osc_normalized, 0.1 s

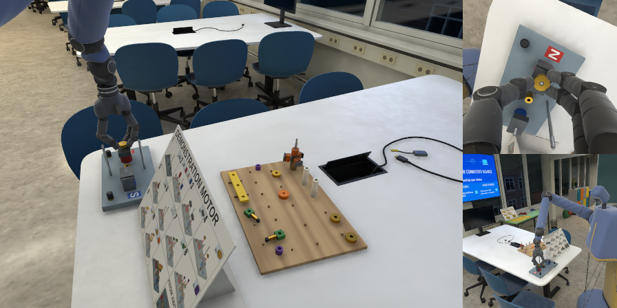R 701 72 99, 0 0 -100, 95 -32 0, 19, tips 0 -21 176, 15 21 177, -15 20 178. Base. Camera 123 -710 650, 71 43 -56, 51 -86 -1

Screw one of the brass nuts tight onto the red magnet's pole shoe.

[0.000, 0.000, 0.000, 0.001, 0.001, -0.040, 0.97, 0.000, 0.000, 0.000, 0.000, 0.000, 0.000, 0.000, 0.000, 0.000, 0.000, 0.000, 0.000]
